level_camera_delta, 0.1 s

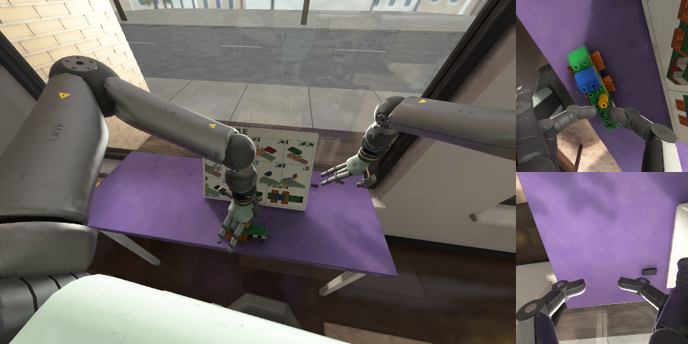R 353 525 413, 0 100 -1, -98 0 21, 43, tips 0 -31 129, 23 102 129, 0 29 130, -23 102 129. L -39 541 266, 1 100 -2, 63 1 78, 14, tips 0 17 128, 23 -97 133, 0 -15 131, -23 -98 133. Base. Camera 609, 0 74 68, 100 0 0

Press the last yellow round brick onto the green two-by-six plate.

R500500500t500500500i500500500m500500500r500500500 L496495501500500500506t500504500i500496496m500496500r500496497 B500500500
